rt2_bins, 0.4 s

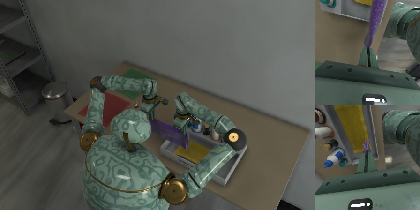R 434 -73 224, 0 0 -100, -100 0 0, 6. L 436 125 225, 0 0 -100, -100 1 0, 5. Base. Camera -395 -612 1379, 55 46 -70, 58 -81 -8

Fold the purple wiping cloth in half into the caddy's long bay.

0 128 128 128 128 128 128 239 128 128 128 128 128 128 241 95 62 128
